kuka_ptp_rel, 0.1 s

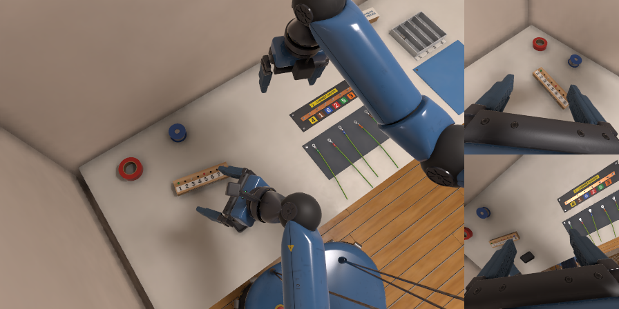R joints -24 33 84 1 -114 -144, 575 3 273, 5 3 -100, -21 -98 -4, 94. L joints -23 -15 107 -49 -71 -109, 451 228 144, 60 52 -61, 64 -77 -2, 94. Torso joints 805. Camera 267 267 876, 32 -14 -94, -41 -91 0

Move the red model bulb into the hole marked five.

R: PTP_REL {A1 -0.02, A2 -0.02, A3 0.06, A4 -0.01, A5 -0.03, A6 0.01}
L: PTP_REL {A1 0.10, A2 -0.17, A3 0.22, A4 0.03, A5 0.05, A6 -0.10}
